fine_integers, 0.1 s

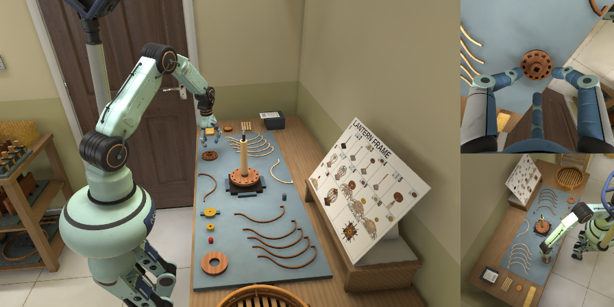R 310 456 114, 0 -1 -100, -100 -1 0, 54, tips 0 -35 146, 30 18 146, -30 17 147. Base. Camera 377 -892 851, 2 86 -52, 100 -6 -5
31035,45644,11393,22309,-22013,11,5364,0,-3476,14640,3027,1780,14641,-3003,1715,14659,0,0,0

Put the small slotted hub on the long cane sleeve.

30641,46324,10493,22398,-22004,-31,5402,0,-3545,14636,3038,1779,14635,-3026,1700,14651,-17,-14,1
